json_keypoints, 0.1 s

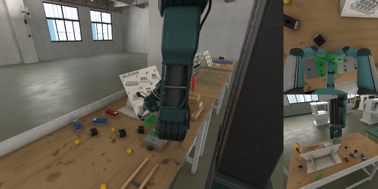R 252 -201 80, 21 -20 -96, -62 -78 3, 33, tips 0 -23 135, 18 10 135, -27 15 138. Base. Camera -35 396 493, 46 -81 -38, -87 -49 1
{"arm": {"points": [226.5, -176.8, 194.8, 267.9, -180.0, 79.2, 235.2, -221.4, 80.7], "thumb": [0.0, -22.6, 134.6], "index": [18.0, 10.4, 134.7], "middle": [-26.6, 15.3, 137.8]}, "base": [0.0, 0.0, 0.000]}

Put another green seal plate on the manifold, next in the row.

{"arm": {"points": [215.2, -209.6, 199.3, 242.4, -207.8, 80.9, 209.7, -227.5, 79.3], "thumb": [0.0, -21.4, 134.0], "index": [13.9, 7.8, 132.2], "middle": [-16.3, 9.4, 132.3]}}
